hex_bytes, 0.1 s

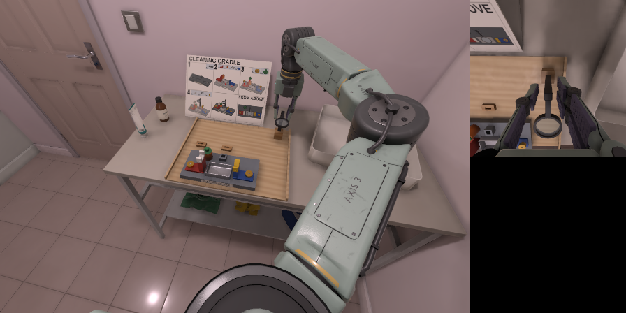R 174 448 618, 0 100 2, 98 0 -20, 32. Camera 567, 0 74 67, 100 0 0

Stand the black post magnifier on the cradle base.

80180080A800800800F18
